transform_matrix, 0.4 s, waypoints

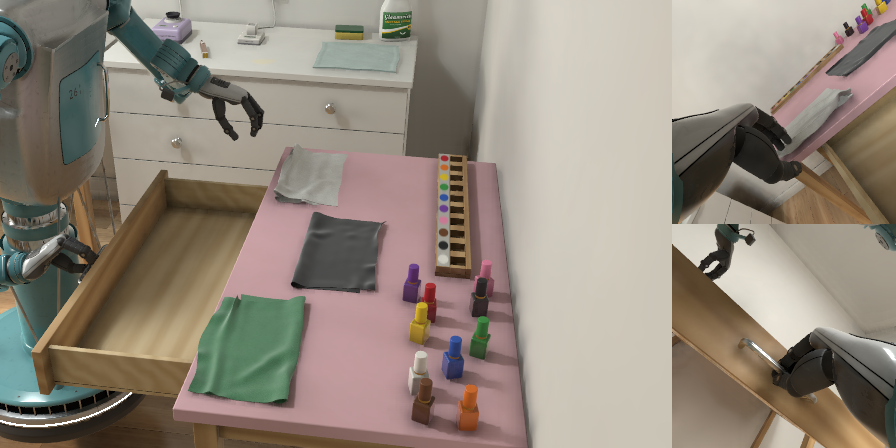R 252 -238 677, 94 1 -34, 34 0 94, 0, tips 15 43 123, 21 49 124, 5 44 123. L 475 102 840, 31 1 -95, -95 -1 -31, 29, tips 15 -24 124, 21 -69 125, 4 -69 125. Base. Camera 875 -1483 1560, -10 86 -51, 99 13 3
right matrix: -0.007 0.341 0.940 0.252 1.000 0.005 0.006 -0.238 -0.002 0.940 -0.341 0.677; gripper: 0.000; thumb: 0.015 0.043 0.123; index: 0.021 0.049 0.124; middle: 0.005 0.044 0.123
left matrix: 0.012 -0.950 0.312 0.475 -1.000 -0.011 0.005 0.102 -0.002 -0.312 -0.950 0.840; gripper: 0.029; thumb: 0.015 -0.024 0.124; index: 0.021 -0.069 0.125; middle: 0.004 -0.069 0.125
base: 0.000 0.000 0.000

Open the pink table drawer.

right matrix: -0.008 0.343 0.939 0.237 1.000 0.006 0.006 -0.238 -0.003 0.939 -0.344 0.677; thumb: 0.021 0.075 0.104; index: 0.018 0.027 0.111; middle: 0.005 0.036 0.118
left thumb: 0.015 -0.025 0.124
